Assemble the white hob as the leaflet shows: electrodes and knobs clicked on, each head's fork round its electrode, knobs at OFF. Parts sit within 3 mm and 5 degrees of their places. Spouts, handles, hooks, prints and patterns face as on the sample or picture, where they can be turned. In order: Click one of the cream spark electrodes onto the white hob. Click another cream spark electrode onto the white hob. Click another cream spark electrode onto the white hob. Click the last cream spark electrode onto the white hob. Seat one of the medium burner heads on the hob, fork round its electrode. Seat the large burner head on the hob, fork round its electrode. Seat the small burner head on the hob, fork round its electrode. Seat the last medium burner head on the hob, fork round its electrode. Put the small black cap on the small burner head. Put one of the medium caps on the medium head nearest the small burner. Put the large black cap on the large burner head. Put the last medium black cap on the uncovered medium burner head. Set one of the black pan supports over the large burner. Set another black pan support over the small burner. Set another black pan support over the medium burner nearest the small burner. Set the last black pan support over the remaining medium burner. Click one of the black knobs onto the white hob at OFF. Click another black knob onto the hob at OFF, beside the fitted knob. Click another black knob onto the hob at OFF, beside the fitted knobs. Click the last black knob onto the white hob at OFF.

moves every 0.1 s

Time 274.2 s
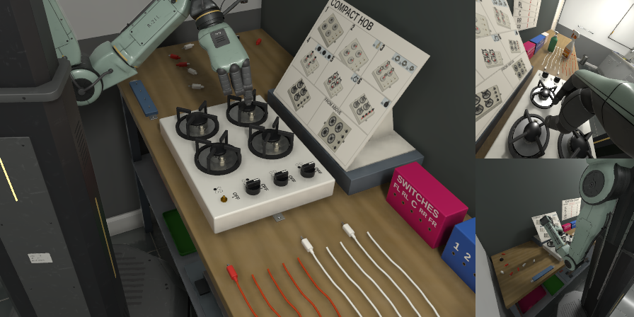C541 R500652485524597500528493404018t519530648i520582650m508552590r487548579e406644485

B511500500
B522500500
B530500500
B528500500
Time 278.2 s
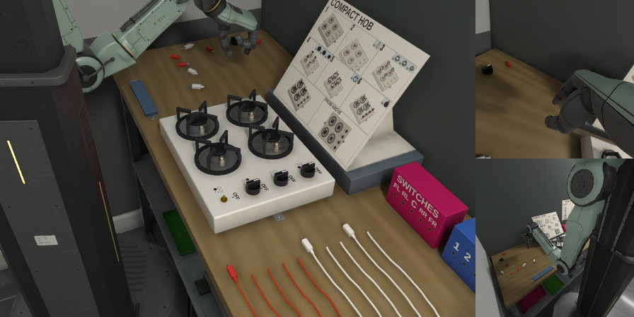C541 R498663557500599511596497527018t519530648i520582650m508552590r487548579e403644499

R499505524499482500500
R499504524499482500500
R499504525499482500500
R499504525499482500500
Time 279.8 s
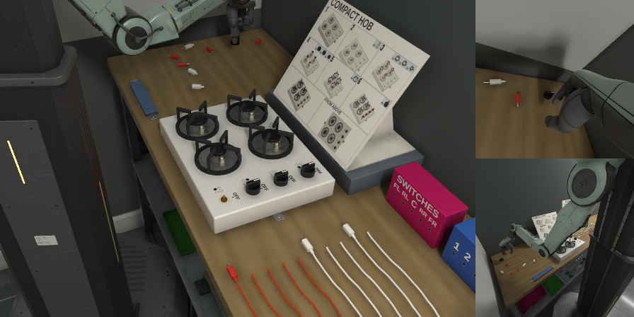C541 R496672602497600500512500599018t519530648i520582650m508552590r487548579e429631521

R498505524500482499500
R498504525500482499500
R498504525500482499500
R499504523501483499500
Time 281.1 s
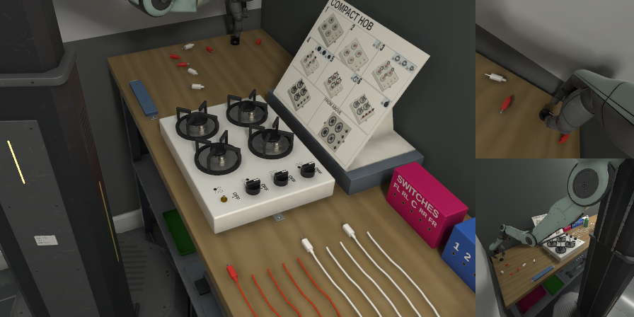C541 R495675620500600500469500595018t519530648i520582650m508552590r487548579e443614537

R500504500t500504500i500495500
R500508500t501505500i501494500
R500511501t500505500i501493500
R500511501t500504500i501493500
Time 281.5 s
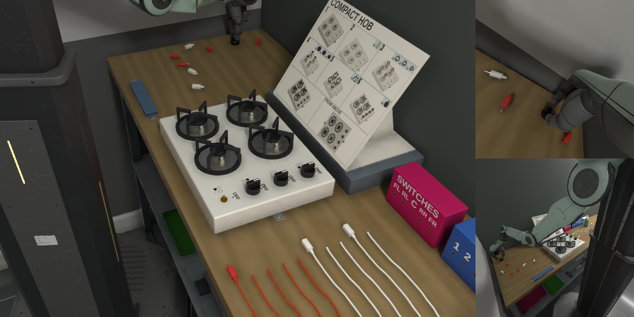C541 R495679620500600500469500595010t520535648i521575651m508552590r487548579e444613538

R499507500t500503500i501494500
Rt500503500i501494500
Rt500504500i501494500
Rt500504500i500494500
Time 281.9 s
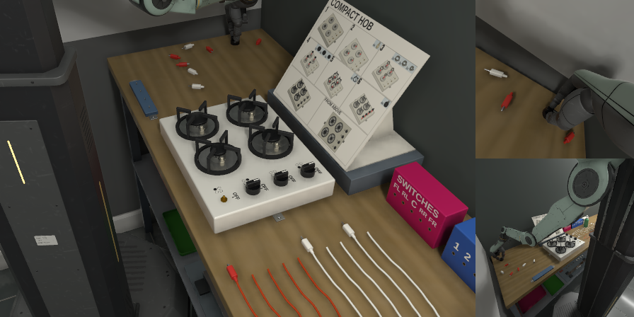C541 R495680620500600500469500595002t520539649i522568651m507552590r487548579e444613538

Rt500504500i500494499
Rt500501500i500497499
Rt500506498i501493497m500500498r500500499
Rt501512496i502488495m501500496r500500496
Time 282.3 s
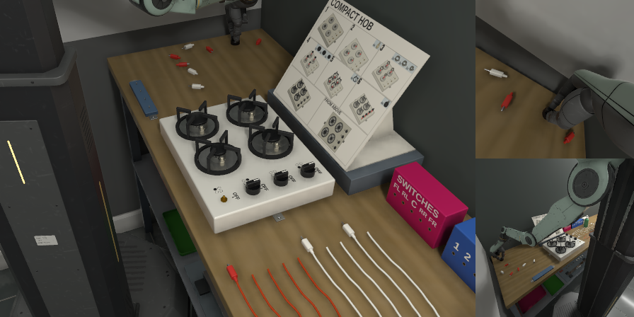C541 R495680620500600500469500595000t519540649i522565650m507552588r487548579e444613538

Rt502516495i503485494
Rm500500496r500500496
Rm500500496r500500497
Ri502485495m500500496r500500497
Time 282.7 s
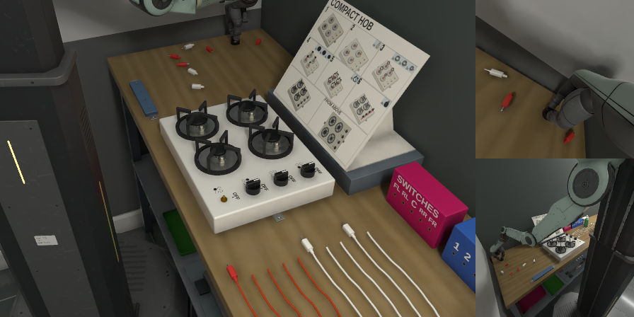C541 R495680620500600500469500595000t519541648i523565650m508553583r487549574e444613538

Rm500500496r500501497
R500497500
R500492500i502485494m500500496r500501497
R500482500
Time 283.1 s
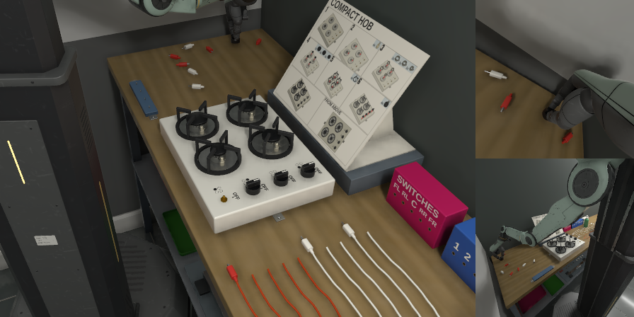C541 R495677620500600500469500595000t519541648i522564650m508553579r487550570e443613537

R500473500m500501497r500501497
R500469500
R500468500
R500468500m500501499r500501499
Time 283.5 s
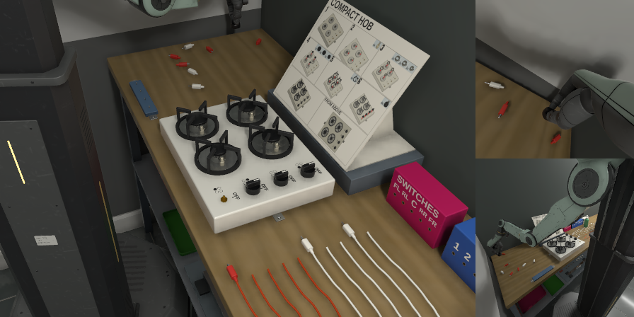C541 R495663620500600500469500595000t519541648i522564650m508554577r487551568e443614537

R500468501
R500469501
R500471500
R500479500
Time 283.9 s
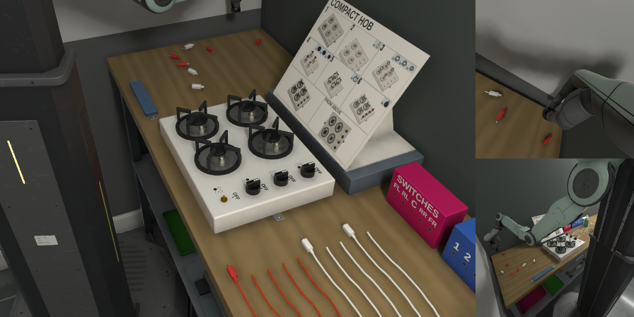C541 R495650620500600500469500595000t519541648i522564650m508554576r487551567e445612538

R500488500
hold
hold
hold
hold
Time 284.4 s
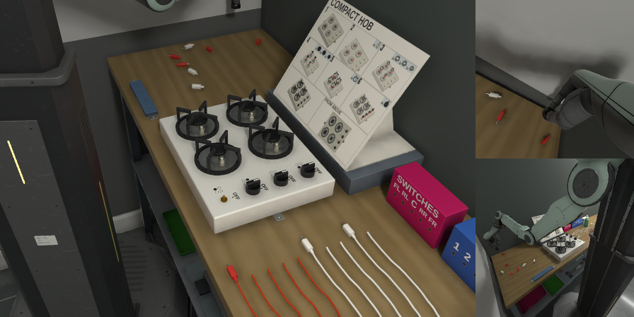C541 R495649620500600500469500595000t519541648i522564650m508554576r487551567e445611539

B499500500
B496500500
B491500500
B485500500
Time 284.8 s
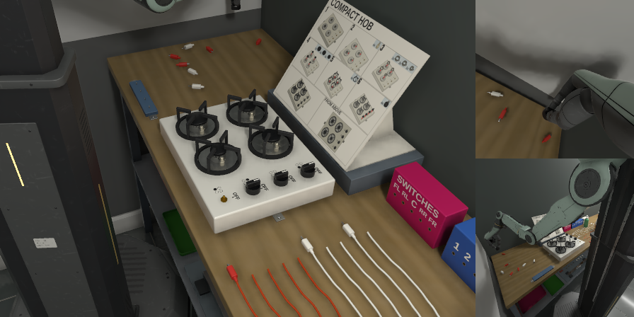C541 R495649618500600500469500595000t519541648i522564650m508554576r487551567e445611537

B480500500
B476500500
B472500500
B468500500
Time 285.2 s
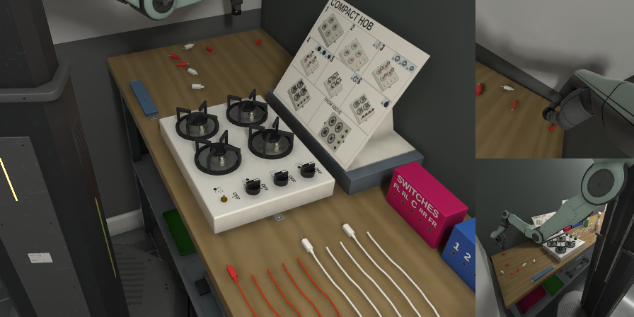C541 R496649606500600500469500595000t519541648i522564650m508554576r487551567e446611527

B464500500
B459500500
B455500500
B452500500
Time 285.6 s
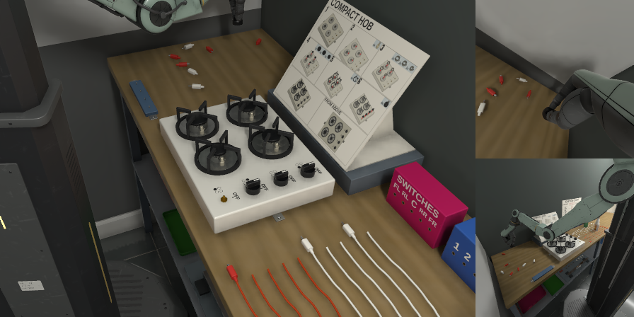C541 R496649590500600500469500595000t519541648i522564650m508554576r487551567e447611509

B449500500
B447500500
B444500500
B441500500
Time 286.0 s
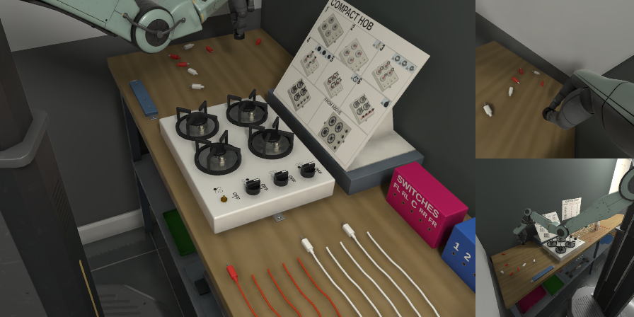C541 R498649566500600500469500595000t519541648i522564650m508554576r487551567e448611485

B439500500
B438500500
B436500500
B435500501
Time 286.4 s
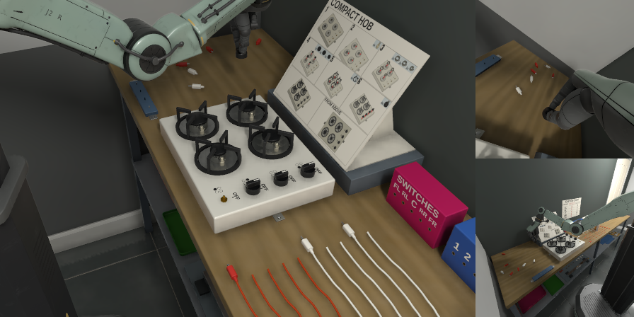C541 R499649534500600500469500595000t519541648i522564650m508554576r487551567e449611457

B435500501
B435500500
B435500500
Rt503515495i502486495 B436500500
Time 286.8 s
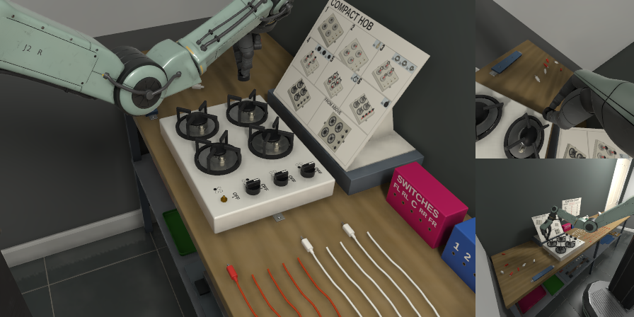C541 R500649509500600500469500595000t519541648i522564650m508554576r487551567e450611428

B437500500
B438500500
B439500500
B441500500
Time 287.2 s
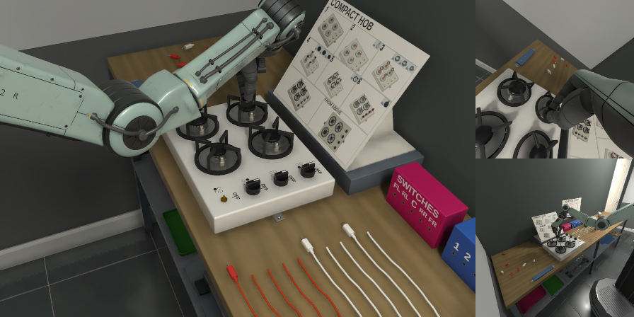C541 R502649478500600500469500595000t519541648i522565651m508554576r487551567e452611400

B444500500
B446500500
B449500500
B453500500
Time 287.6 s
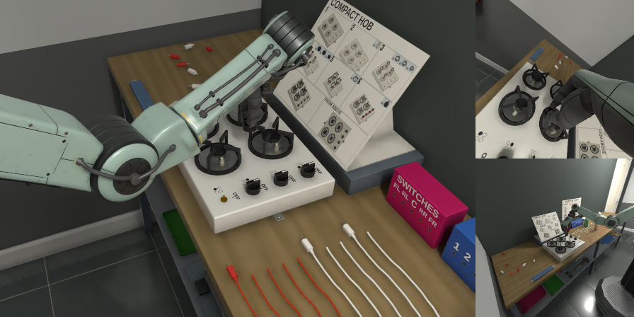C541 R503649454500600500469500595000t519541648i522565651m508554576r487551567e453611376

B456500500
B460500500
B464500500
B468500500
